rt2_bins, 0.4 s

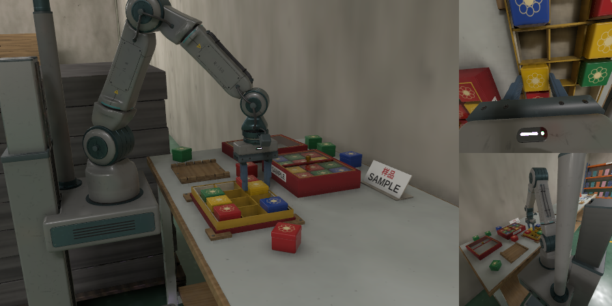R 424 -211 51, 0 1 -100, -100 0 0, 53. Base. Camera 21 -1240 453, 29 92 -27, 95 -31 -3

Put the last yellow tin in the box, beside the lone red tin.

0 128 128 126 128 128 128 108 128 128 128
